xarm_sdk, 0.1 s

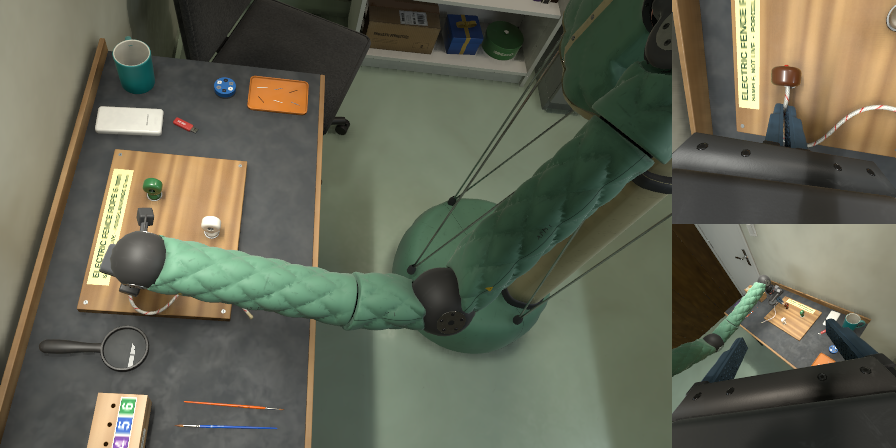R 575 36 572, 46 72 -51, 84 -54 0, 110. L 863 578 63, 27 -22 -94, -96 -1 -28, 5. Camera 556 960 1108, -3 -49 -87, -97 -19 14
right.set_servo_cartesian([574.7, 35.8, 572.0, -179.6, -59.3, 56.9])
right.set_gripper_position(850)
left.set_servo_cartesian([863.1, 578.1, 62.9, -163.4, -12.5, -93.1])
left.set_gripper_position(36)

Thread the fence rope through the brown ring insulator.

right.set_servo_cartesian([574.6, 35.9, 572.0, -179.6, -59.4, 56.9])
left.set_servo_cartesian([865.7, 564.1, 63.7, -163.4, -12.6, -93.1])
left.set_gripper_position(0)
